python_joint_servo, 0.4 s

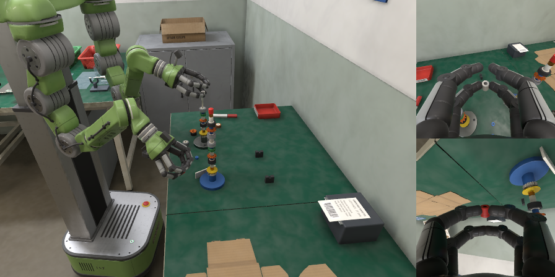R joints 17 -24 33 120 151 97 61, 502 -328 125, 71 -22 -67, 30 95 0, 7, tips 19 -11 130, 18 11 130, -18 5 129, -18 -5 130. L joints -47 -10 47 104 113 97 -95, 529 -68 286, 92 -12 -38, -12 -99 0, 7, tips 18 12 147, 18 -12 146, -18 -12 147, -18 13 147. Torso joints 640. Base. Camera 648 -979 678, -10 83 -55, 99 10 -2
right.servo_j([0.298, -0.417, 0.571, 2.093, 2.627, 1.692, 1.061])
right.gripper.move(0.007)
right.move_thumb(0.019, -0.011, 0.130)
right.move_index(0.018, 0.011, 0.130)
right.move_middle(-0.018, 0.005, 0.129)
right.move_ring(-0.018, -0.005, 0.130)
left.servo_j([-0.826, -0.174, 0.812, 1.821, 1.977, 1.695, -1.660])
left.gripper.move(0.007)
left.move_thumb(0.018, 0.012, 0.147)
left.move_index(0.018, -0.012, 0.146)
left.move_middle(-0.018, -0.012, 0.147)
left.move_ring(-0.018, 0.013, 0.147)
torso.move(0.640)
base.move(0.000, 0.000, 0.000)

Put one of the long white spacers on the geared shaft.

right.gripper.move(0.000)
right.move_thumb(0.018, 0.004, 0.121)
right.move_index(0.017, -0.014, 0.108)
right.move_middle(-0.018, -0.019, 0.110)
right.move_ring(-0.018, 0.019, 0.111)
left.servo_j([-0.752, -0.224, 0.967, 1.885, 1.916, 1.878, -1.853])
left.gripper.move(0.008)
left.move_index(0.018, -0.012, 0.147)
left.move_middle(-0.018, -0.009, 0.145)
left.move_ring(-0.018, 0.009, 0.145)
